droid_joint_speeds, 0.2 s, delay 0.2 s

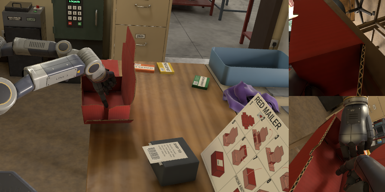R joints 23 45 -65 71 61 -56 -66, 564 -8 47, 38 0 -93, 2 100 0, 54, tips 19 -2 125, 18 92 127, 7 43 74, -10 41 66, -21 39 60. L joints 45 7 -52 85 56 -30 -130, 583 117 49, 90 14 -40, -15 99 0, 0, tips 16 -37 106, 20 -51 106, 7 -45 62, -10 -43 55, -22 -42 51. Torso joints 607. Base. Camera 549 -1104 675, 12 86 -49, 99 -9 9

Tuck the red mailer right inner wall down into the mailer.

[0.21, 0.17, 0.08, 0.30, 0.14, -0.33, 0.10, 0.27, 0.000, -0.005, 0.003, 0.000, 0.000, 0.000, 0.000, 0.000, 0.000, 0.000, 0.000, 0.000, 0.000, 0.000, 0.000, 0.00, 0.00, 0.00, -0.01, 0.01, 0.01, -0.02, 1.00, 0.000, 0.000, 0.000, 0.000, 0.000, 0.000, 0.000, 0.000, 0.000, 0.000, 0.000, 0.000, 0.000, 0.000, 0.000, 0.003, 0.000, 0.000, 0.00]
